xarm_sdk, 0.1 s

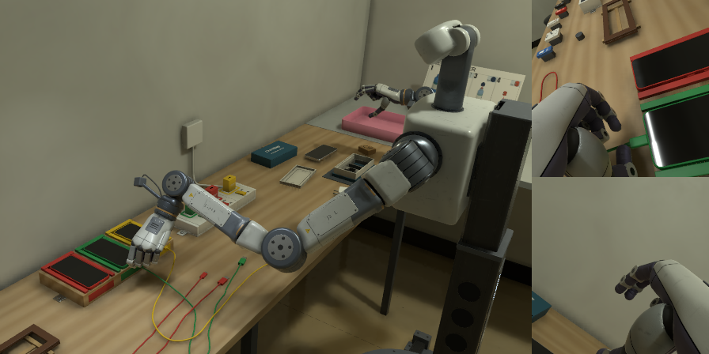R 458 -521 221, 70 11 -70, 70 10 71, 69, tips 15 5 124, 23 88 126, 6 89 125, -10 40 66, -22 40 59. L 614 543 51, 22 6 -97, 18 -98 -1, 8, tips 18 -30 107, 18 -63 108, 7 -43 74, -10 -40 66, -21 -39 60. Base. Camera -246 1421 894, 45 -78 -44, -85 -52 5
right.set_servo_cartesian([458.3, -520.6, 221.3, 134.7, -0.2, 98.6])
right.set_gripper_position(609)
right.move_thumb(14.6, 4.8, 124.1)
right.move_index(23.3, 88.5, 125.7)
right.move_middle(6.2, 88.6, 125.3)
right.move_ring(-9.8, 40.0, 65.8)
right.move_little(-21.5, 39.5, 59.4)
left.set_servo_cartesian([614.0, 543.2, 51.4, -179.1, -13.2, 10.1])
left.set_gripper_position(72)
left.move_thumb(17.5, -30.1, 106.8)
left.move_index(17.9, -63.2, 107.6)
left.move_middle(6.6, -43.4, 73.9)
left.move_ring(-9.7, -40.2, 65.9)
left.move_little(-20.9, -39.2, 60.0)
base.move(0.0, 0.0, 0.0)

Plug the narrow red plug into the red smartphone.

right.set_servo_cartesian([458.2, -520.7, 221.4, 134.7, -0.2, 98.6])
right.set_gripper_position(606)
right.move_thumb(14.0, 5.4, 123.7)
right.move_index(23.2, 88.4, 125.7)
right.move_middle(6.2, 89.2, 125.4)
right.move_ring(-9.8, 39.9, 65.7)
right.move_little(-21.4, 39.5, 59.5)
left.set_servo_cartesian([610.9, 542.5, 72.4, -179.2, -13.2, 10.1])
left.move_thumb(17.4, -30.4, 106.8)
left.move_index(17.9, -63.8, 107.7)
left.move_middle(6.6, -43.4, 74.0)
left.move_ring(-9.8, -40.4, 65.9)
left.move_little(-20.6, -39.1, 60.0)
